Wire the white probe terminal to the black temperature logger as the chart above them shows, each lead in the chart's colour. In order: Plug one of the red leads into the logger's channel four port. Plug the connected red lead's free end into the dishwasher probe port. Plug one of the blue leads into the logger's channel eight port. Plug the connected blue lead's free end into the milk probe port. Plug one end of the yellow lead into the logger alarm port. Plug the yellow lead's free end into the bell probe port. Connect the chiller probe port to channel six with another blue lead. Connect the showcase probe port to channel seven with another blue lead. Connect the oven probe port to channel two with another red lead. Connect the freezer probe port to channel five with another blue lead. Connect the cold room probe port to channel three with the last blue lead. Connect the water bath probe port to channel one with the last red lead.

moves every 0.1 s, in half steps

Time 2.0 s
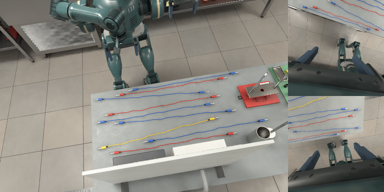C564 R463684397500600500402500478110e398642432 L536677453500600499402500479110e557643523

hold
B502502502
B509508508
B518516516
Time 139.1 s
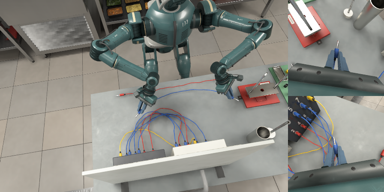C564 R477754354466582453419500558012e431686410 L602754371546582465439501421013e636694437

R513500427500462500500 L439498415498538501500
R515498426498460501500 L440498417498538501500
R514500429499462498500 L440498417501538502500
R514498429499462498500 L439498415501540502500
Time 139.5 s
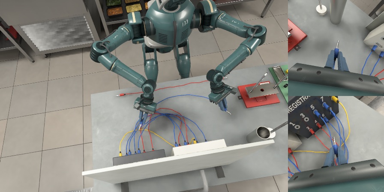C564 R480754338481582446406500534012e431688409 L590753353535582455420501440013e627695429

R514498429500462500500 L438498418498540501500
R516498428500462500500 L438498418498540501500
R517500430500462500500 L441500419498538501500
R516504433499462498500 L445504423498536501500
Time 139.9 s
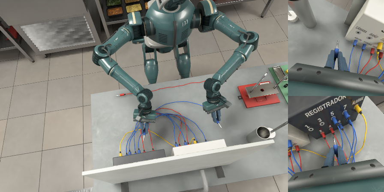C564 R484754323496582443400500507012e433692406 L577753336520582447406500465013e617698422

R516508437499462498500 L450508430498536501500
R515508450498468501500 L460510444498530501500
R513508462498476501500 L471508459498522501500
R507504480500486500500 L485504479500512500500
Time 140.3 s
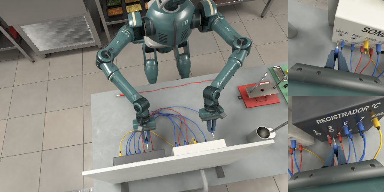C564 R486755313508581443401500486012e436697403 L569755325509582443401500484013e609702418

hold
L500502500
R500500500
hold
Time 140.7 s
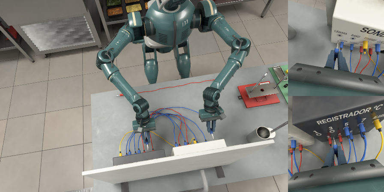C564 R486755313509582443401500485012e436698403 L569755325509582443401500484013e608703417

R502500499 L499500498
R504498491 L501500490503500501500
R506498483500498500500 L502500483505498501500
R506500478 L504500479
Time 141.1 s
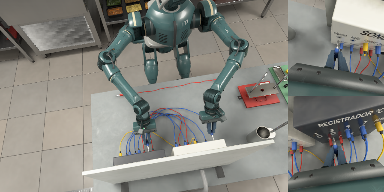C564 R487755311509582443401500484012e438698402 L569755323509583446401500484013e606704416

R503500477 L503498477
R504500475500500500500 L504498475
R504500472 L504500472
R504500467 L506500466
